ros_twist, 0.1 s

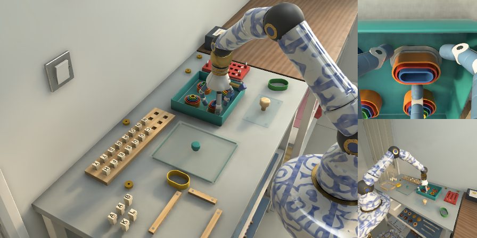R 532 -214 31, 1 1 -100, 50 86 1, 66, tips 0 -42 147, 35 20 147, -36 20 147. Base. Camera 131 811 864, 37 -68 -64, -87 -49 2

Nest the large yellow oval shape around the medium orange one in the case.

twist: {linear: {x: 0.000, y: 0.000, z: 0.000}, angular: {x: 0.00, y: 0.00, z: 0.00}}
gripper: {position: 0.070}
thumb: {thumb_x: 0.000, thumb_y: 0.000, thumb_z: 0.000}
index: {index_x: 0.000, index_y: 0.000, index_z: 0.000}
middle: {middle_x: 0.000, middle_y: 0.000, middle_z: 0.000}
cmd_vel: {linear: {x: 0.000, y: 0.000}, angular: {z: 0.00}}
